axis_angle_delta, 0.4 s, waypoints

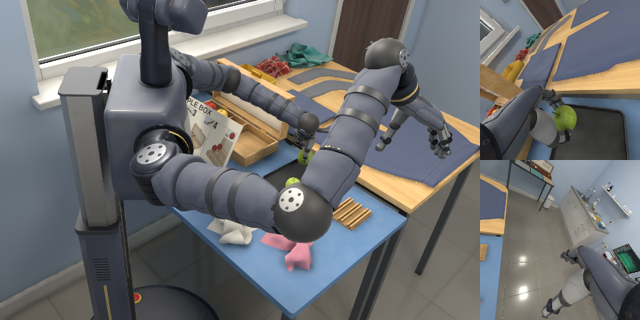R 568 -224 536, 0 0 -100, 100 0 0, 96, tips 15 -12 123, 21 106 124, 4 106 125, -13 107 122, -28 104 102. L 552 390 64, 0 1 -100, -25 -97 -1, 46, tips 15 -16 124, 24 -78 125, 6 -77 125, -9 -41 57, -21 -41 52. Base. Camera 121 -965 1061, 11 79 -60, 99 -9 7

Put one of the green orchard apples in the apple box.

right position: 0.0 0.0 0.0
left position: -1.5 0.4 4.3; gripper: 3.1; thumb: 0.1 -1.2 -0.1; index: -0.1 0.6 -0.1; middle: 0.0 0.6 -0.1; ring: -0.1 -0.3 -0.2; little: 0.0 0.0 0.0
base: 0.0 0.0 0.0
